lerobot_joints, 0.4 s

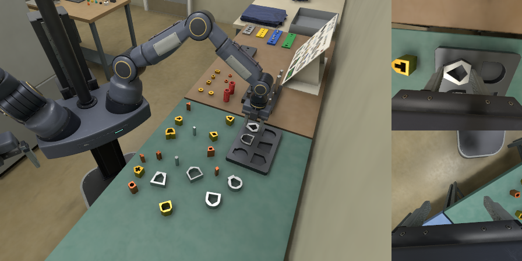R joints -11 1 -11 113 -22 67 9, 352 -272 240, 0 0 -100, 0 100 0, 110. L joints 42 44 1 68 -19 56 -93, 455 568 37, 0 0 -100, 87 49 0, 54. Torso joints 535. Base. Camera 950 -57 807, -58 38 -72, 55 83 -1
{"right_j1.pos": -11.1, "right_j2.pos": 1.0, "right_j3.pos": -11.2, "right_j4.pos": 113.2, "right_j5.pos": -21.6, "right_j6.pos": 67.3, "right_j7.pos": 8.6, "right_grip.pos": 100, "left_j1.pos": 41.7, "left_j2.pos": 44.5, "left_j3.pos": 0.8, "left_j4.pos": 68.1, "left_j5.pos": -18.8, "left_j6.pos": 55.6, "left_j7.pos": -92.9, "left_grip.pos": 49, "t1.pos": 534.9, "forward.pos": 0.0, "left.pos": 0.0, "turn_left.pos": 0.0}

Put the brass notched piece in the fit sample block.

{"right_j1.pos": -11.1, "right_j2.pos": 1.0, "right_j3.pos": -11.2, "right_j4.pos": 113.2, "right_j5.pos": -21.6, "right_j6.pos": 67.3, "right_j7.pos": 8.6, "right_grip.pos": 100, "left_j1.pos": 41.4, "left_j2.pos": 42.9, "left_j3.pos": 0.9, "left_j4.pos": 68.4, "left_j5.pos": -18.8, "left_j6.pos": 57.1, "left_j7.pos": -92.9, "left_grip.pos": 62, "t1.pos": 534.9, "forward.pos": 0.1, "left.pos": -0.1, "turn_left.pos": 0.0}
